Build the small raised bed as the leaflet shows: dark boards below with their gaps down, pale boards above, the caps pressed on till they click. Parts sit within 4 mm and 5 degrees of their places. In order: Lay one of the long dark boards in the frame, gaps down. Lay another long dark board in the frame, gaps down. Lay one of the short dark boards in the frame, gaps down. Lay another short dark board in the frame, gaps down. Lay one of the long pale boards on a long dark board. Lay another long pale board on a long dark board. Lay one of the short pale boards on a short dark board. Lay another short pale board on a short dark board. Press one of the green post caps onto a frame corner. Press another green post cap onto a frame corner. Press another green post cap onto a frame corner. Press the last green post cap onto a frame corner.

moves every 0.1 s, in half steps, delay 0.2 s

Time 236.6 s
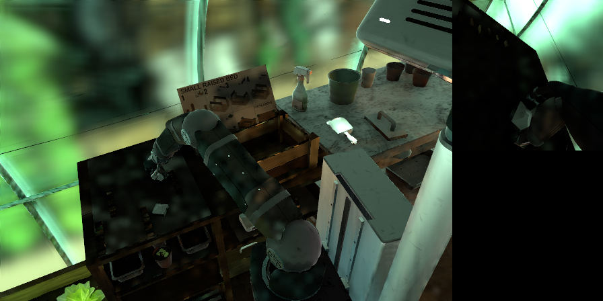C538 R409715499514597520418500557059t515510624i524584626m506584625e471610419

Ri500495500m500495500
Rt500504500i500495500m500495500
Rt500504500i500495500m500495500
Rt500504500i500494500m500495500
Rt500499500i500494500m501500500
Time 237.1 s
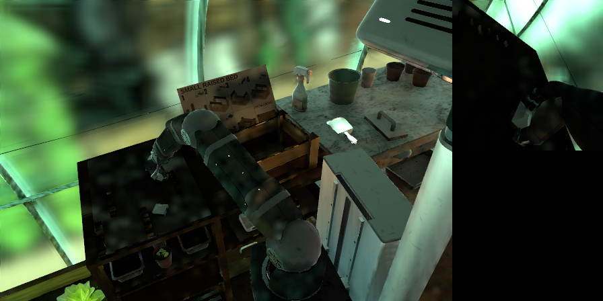C538 R409715499514597520418500557045t515516625i524576626m506577625e471610419

Rt500501500i500499500m500499500
Rt501517497i499493498m500492498
Rt503534491i498486496m499484495
Rt504543484i498480494m499480492
Rt504542485
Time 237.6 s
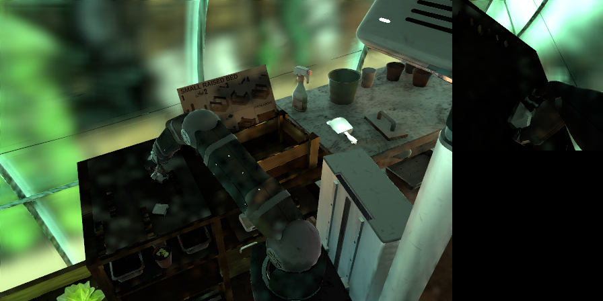C538 R409715499514597520418500557041t515518624i524573625m506574625e471610419

Rt504542484i498478494m499479492
hold
hold
R500478500
R500452500
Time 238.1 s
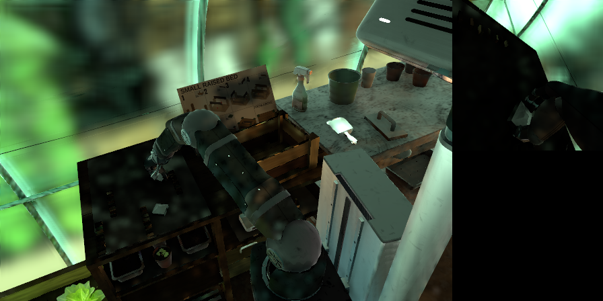C538 R409715498514597520418500557040t516519624i524573625m506574625e471610419

R502422499
R504404500
R512394504500502500500
R526396508500504500500
R545404512500508500500
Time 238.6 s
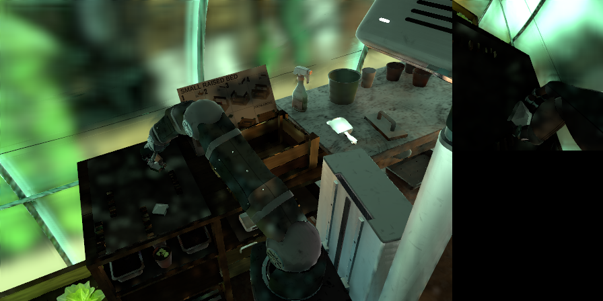C538 R410695499514597520418500557040t516519624i524573625m506574625e475598414

R562416516500510500500
R579434522499512498500
R591454526499516498500
R601472530500518500500
R605486529500518500500t503541485
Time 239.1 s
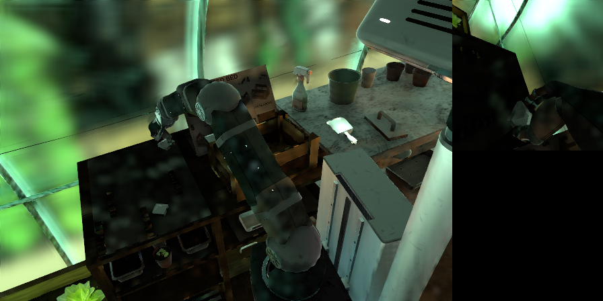C538 R430674504515597519425499566040t516519624i524573625m506574625e486586409

R608494530499518498500
R609498532499518498500
R609498532500518500500
R608498530500520500500
R609498529500520500500
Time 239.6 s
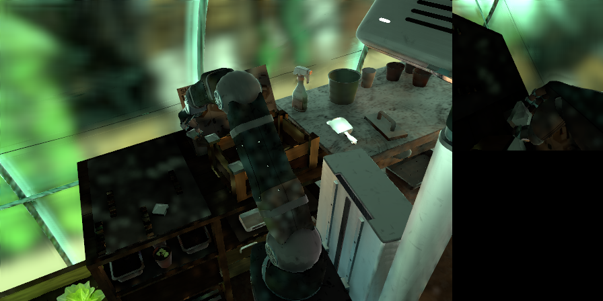C538 R455673511518597516436499577040t516519624i524573625m506574625e497582410

R610498531499518498500
R609498532499518498500
R602498529500518500500
R584498521500514500500
R562500516502510499500
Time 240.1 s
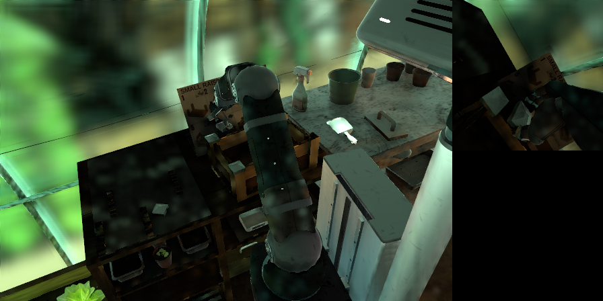C538 R483672519521597512451500587040t516519624i524573625m506574625e506581412

R533500508t502542485m500479493
R514500503500502500500
hold
hold
hold
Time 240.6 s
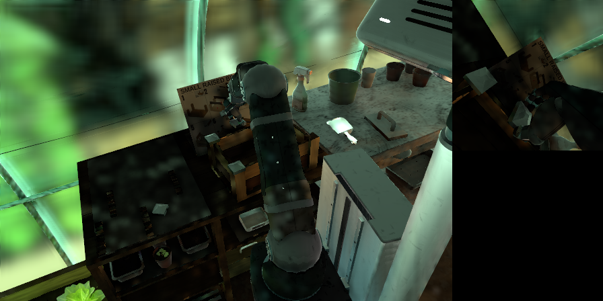C538 R491672521521597511455500589040t514519624i524573625m507575625e509581413

hold
hold
Rt505541484m499478492 B496500500
B484500499
B469500498
B456500497
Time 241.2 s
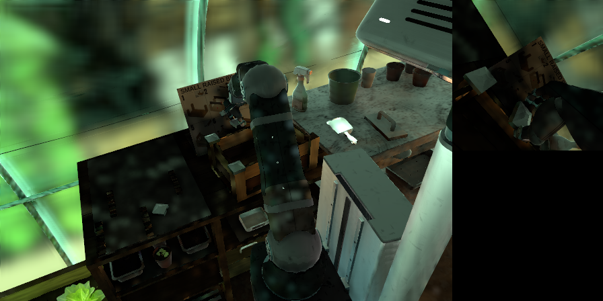C538 R492672521522597511455500589040t513519624i524573625m507575625e511581413

B448500497
Rt506541484 B447500497
B453500496
B465500497
B481500499
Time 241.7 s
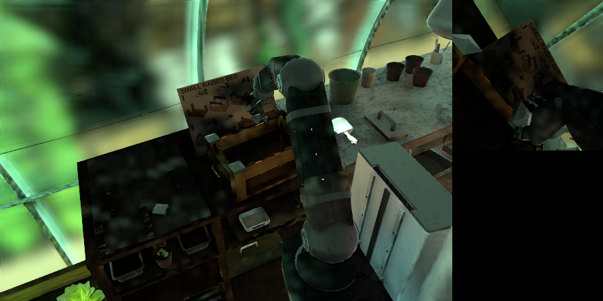C538 R518672526521597511456500590040t514519624i524573625m507575625e537581418

hold
hold
hold
hold
hold
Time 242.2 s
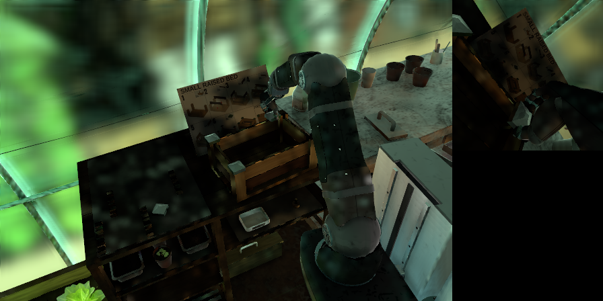C538 R525672528522597511456500590040t515519624i524573625m507575625e542581419

hold
R511500521500502500500
R526500545502504499500
R541506571503508501500t506541484i497477493
R549512583504510500500
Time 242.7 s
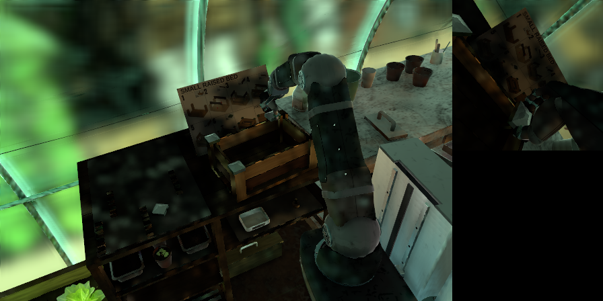C538 R527672531522597511457500590040t515519624i524573625m507575625e542584422

R540520569
R528526546502504499500
R513518520
hold
hold
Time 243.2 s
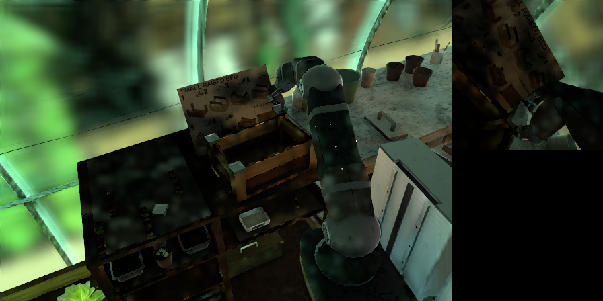C538 R536677547522597511462499593040t516519624i524573625m507574625e545596433

R502500499503500501500
hold
R500500500
hold
hold
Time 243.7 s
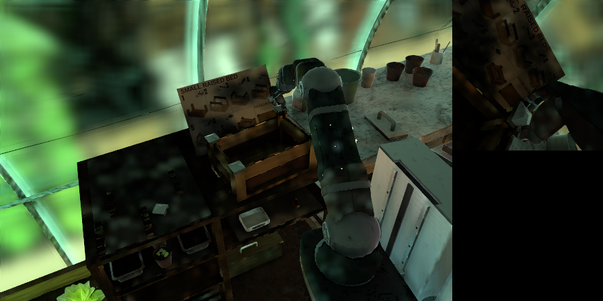C538 R536677547522597512462497593040t516519624i524573625m507574625e545595433

R502506499499498498500
R503514501498496497500
R503518501498496497500
R500520500
R499518498
R500516500
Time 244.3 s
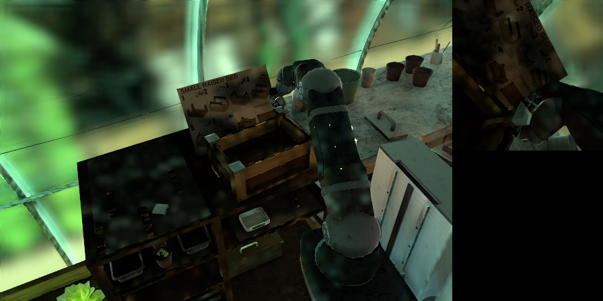C538 R537680547524596511460499592040t516519624i524573625m507574625e545597434

R500514500
R500516500
R500516500t503542484
R500516500
hold
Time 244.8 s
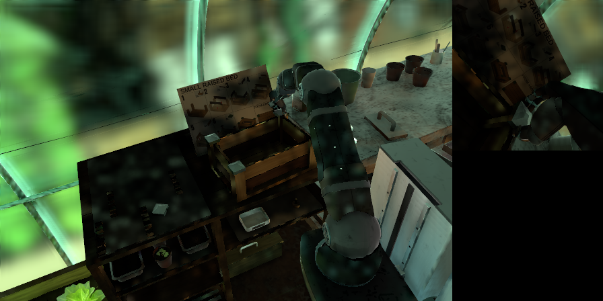C538 R537682547524596512460499592040t515519624i524573625m507574625e545598434

hold
R500510500t502523495i499489498m500489497
R500506500t500499500i500499500m500499500
R500504500t500498500i500502500m500502500
R500498500t500496500i500504500m500504500
R500478500t500491500i500510500m500510500
R500458496t500485500i500517500m500517500
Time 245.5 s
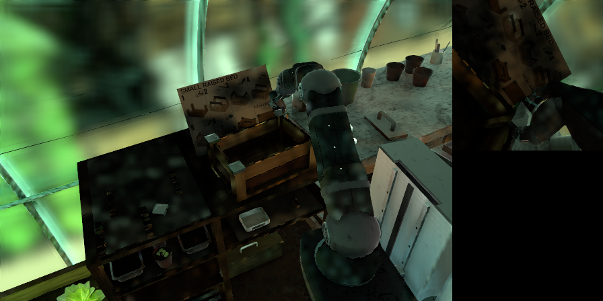C538 R537682547524596511460499592045t516516624i524575625m507576625e545598434

R496452474500510507500t500490500i500512500m500511500
R493460450499520517500t500496500i500505500m500504500
R492472437498524523500
R491486433498526523500
R491496433496526524500
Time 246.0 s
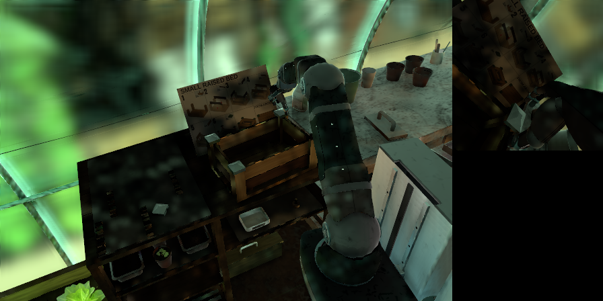C538 R535673540517598509469496595071t516503624i524590626m507590626e545587426

R491498433496528524500
R490500431496528524500
R490500431498526523500
R490500431498526523500
R490500431496528524500
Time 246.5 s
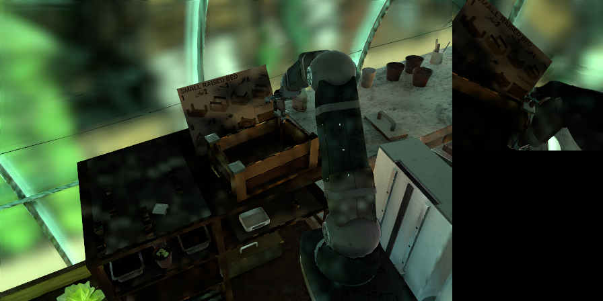C538 R532672522497600505495495600071t515504624i524589626m507589626e546576413

R490502431496526524500
R491502435496524521500
R492502449497520518500
R494500464498514513500
R497500480497506507500
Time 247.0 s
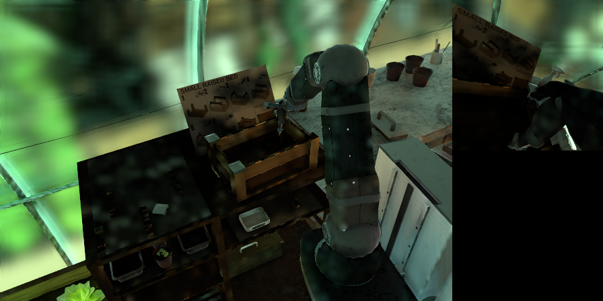C538 R529672503476597507521499598071t515504624i524589626m507589626e546569400

hold
hold
R501502502500500500500
hold
R500500500
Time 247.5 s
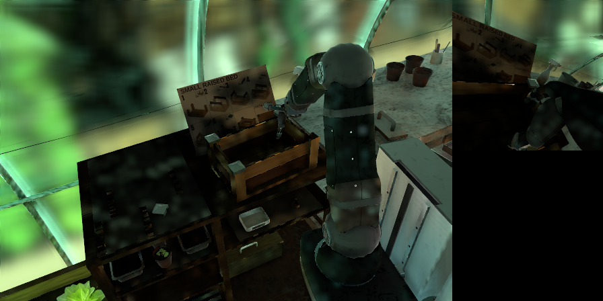C538 R529672500474596506524500597071t515504624i524589626m507589626e546568398

hold
B505500501
B514500502
B524500504
B533500507
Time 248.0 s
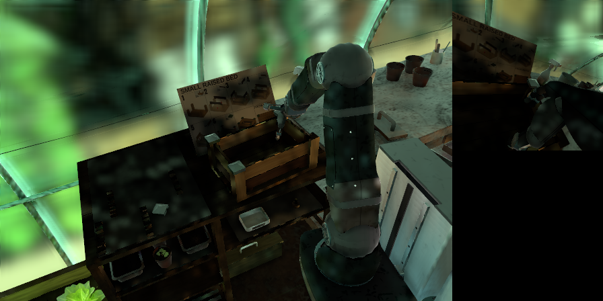C538 R525672500473596506524500597071t515504624i524589626m507589626e544568398

B542500509
B550501511
B557501512
B562501511
B566501511
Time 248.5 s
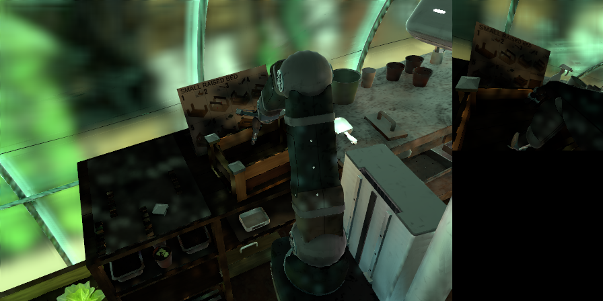C538 R495672493473596505520500598071t515504624i524589626m507589626e520568393

B569501513
B570501513
B570501512
B567501512
B563501511
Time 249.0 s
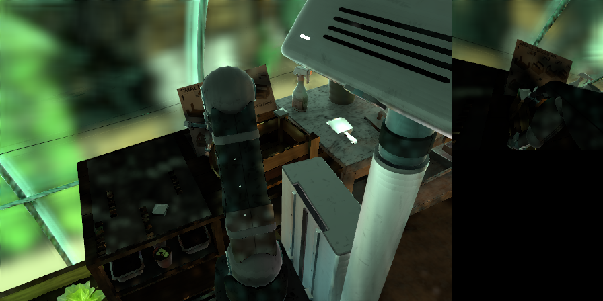C538 R453672482473596504516500599071t515504624i524589626m507589626e483568383

B559501511
B553500509
B545500508
B536500507
B527500506
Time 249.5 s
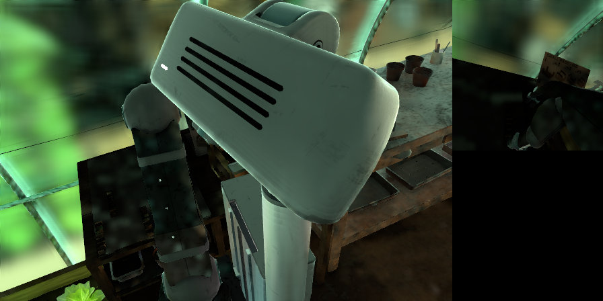C538 R421672472473596503512500599071t515504624i524589626m507589626e453568374

B518500503
B508500502
hold
hold
hold
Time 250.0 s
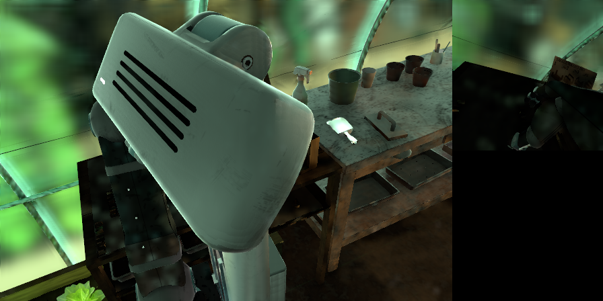C538 R414672470473596503511500599071t515504624i524589626m507589626e445568371

hold
hold
hold
R501516490
R502534480
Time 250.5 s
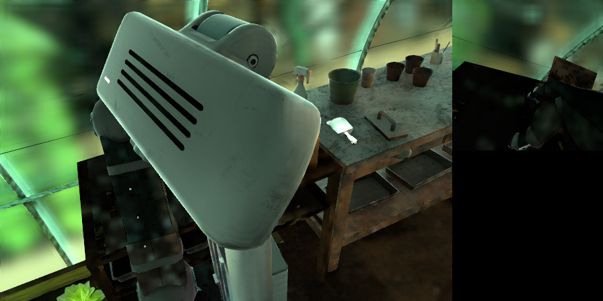C538 R414672470473596503511500599071t515504624i524589626m507589626e445568371

R503556470
R503572463500498500500
R504582457
R504586457
R505584462
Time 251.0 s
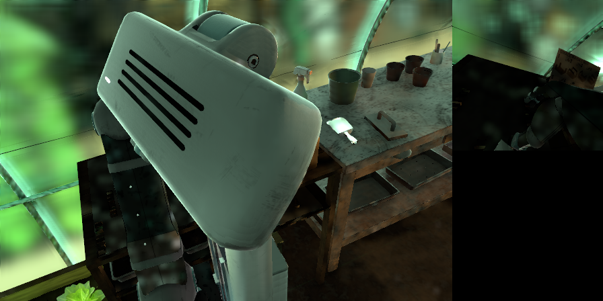C538 R415687462473596503510500599071t515504624i524589626m507589626e443571376

R504580469
R502566480
R500546488
R500522496
hold
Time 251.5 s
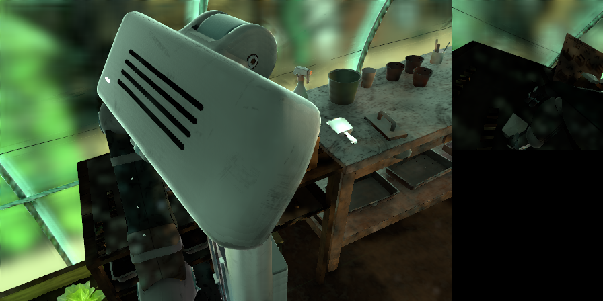C538 R416707454473596502510500599071t515504624i524589626m507589626e440577386

R500500500
hold
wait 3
R499512498500498500500t500506500i500496500m500495500
R499526498
R497530499i500496500
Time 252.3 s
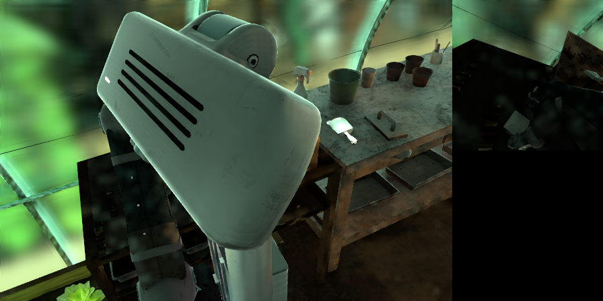C538 R416708454473596502510500600068t516505624i524588626m507588626e440578388

R500528500t500503500i500499500
R500524500t500510500i500495500m500495499
R500520500t500503500i500498500m500498499
R500512500t499498500m500501500
Ri500501500
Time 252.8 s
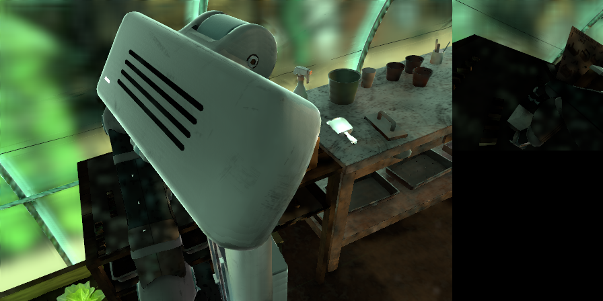C538 R416714454473596502510500600054t516514624i524583626m507582625e438583393

hold
R500502500500500500500
Rt500505500i500495500m500496501
hold
Rt500505500i500495500m500495500
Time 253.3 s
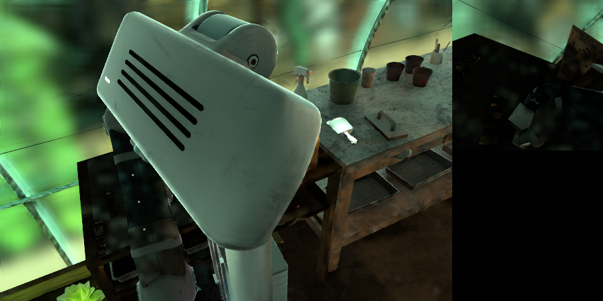C538 R416715454473596503510500600054t515512624i524581626m507582625e438583393

Rt500504500i500495500m499494500
Rt500504500i500494500m499494500
R499502498t500504500i500494500m499495500
Rt500499500i500500499m500495500
Rm500495500
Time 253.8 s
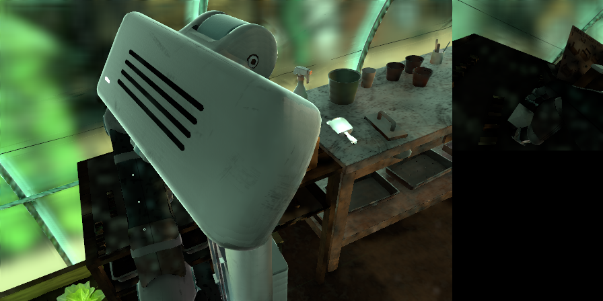C538 R416715454473596503509500600045t515516625i524575626m506576625e438583393

Rm500495500
Rt501508499i499496500m500497499
Rt502526495i499488499m499490497
Rt503539488i498482496m499483494
Rt504542485i498479494m499480492
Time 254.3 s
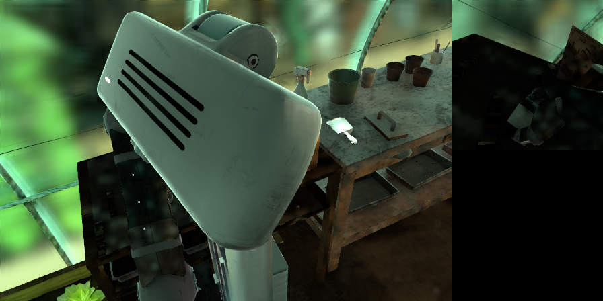C538 R416715454473596503510500600041t515518624i524574625m506574625e438583393

Rt504542485i498477494m499478492
hold
hold
Rt505542484i497478494
R500498500
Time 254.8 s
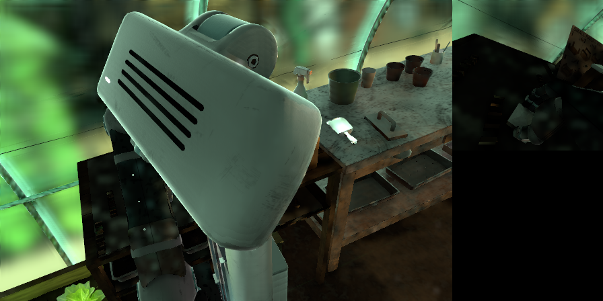C538 R416715454473596503510500600040t515518624i524573625m506573625e438583393

R500480500
R497456499t504539486i498479495m499480493
R478432495500494500500t503532490i498483496m500483494
R456416490500490500500t503530491i498484496m500484494
R438416487500486500500
R424424483500482500500t503534489i498482495m499482493
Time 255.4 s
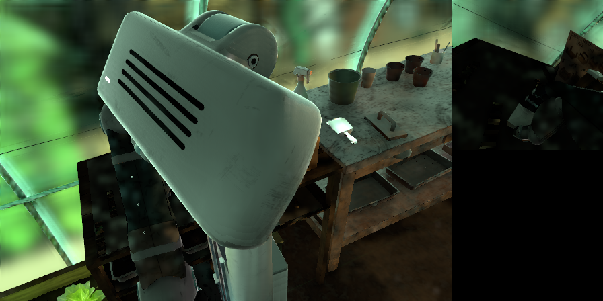C538 R411702453473596502506500600040t515519624i524574625m507573625e439575383

R417428483500480500500t504538487i498480495m499480493
R413430481500480500500t505542485i498478494m499478492
R412430479498480501500
R412432479498482501500
R410432480500482500500
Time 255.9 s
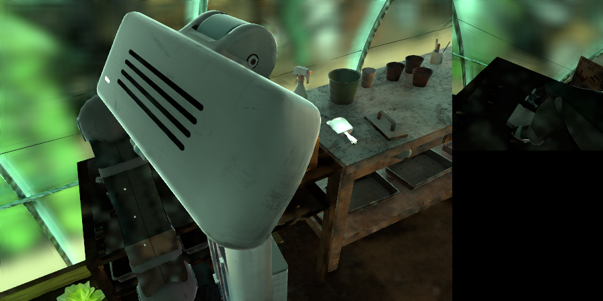C538 R391682449473596497488500599039t515519624i524573625m506573625e438568368

R410432480500480500500i498483495m499476490
R410434480500482500500
R415436480500484500500
R431448484500488500500
R450464488500492500500
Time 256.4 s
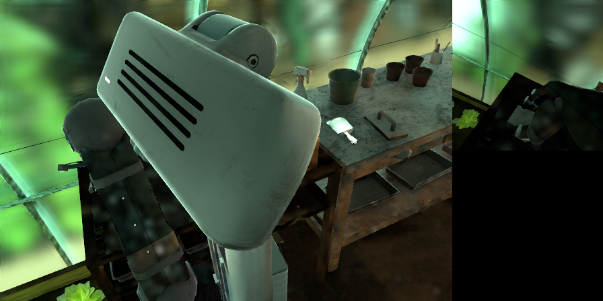C538 R370666444474596493473500596037t515520624i524570625m506574626e436566361

R471482492
Rt503534489i498487497m500479492
R498500497501500502500t502529491i498489497m500482493
R499500498
Rt502529492
